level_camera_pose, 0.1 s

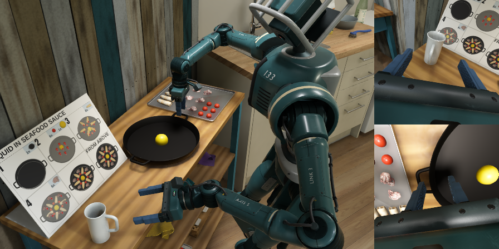R -33 779 1259, 0 100 0, -30 0 -95, 46. L -138 736 669, -97 25 2, 2 -1 100, 94. Base. Camera 871, 0 56 83, 100 1 0
R492695565500600500470500405046 L466684417403525502502499600094 B500500500

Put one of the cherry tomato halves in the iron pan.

R501695577500600500464500407041
